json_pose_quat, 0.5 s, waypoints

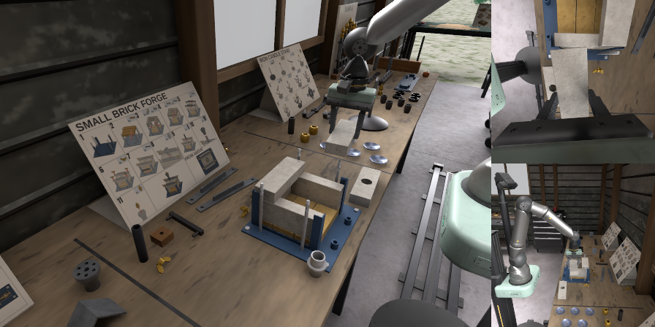R 423 49 198, 0 1 -100, 100 8 0, 56. Base. Camera 246 837 556, 45 -72 -52, -85 -53 0
{"arm": {"position": [0.423, 0.049, 0.198], "rotation": [0.003, -0.678, -0.735, -0.003], "gripper": 0.056}, "base": [0.000, 0.000, 0.000]}

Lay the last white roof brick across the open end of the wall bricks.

{"arm": {"position": [0.406, 0.224, 0.193], "rotation": [0.011, -0.713, -0.701, -0.011], "gripper": 0.046}}
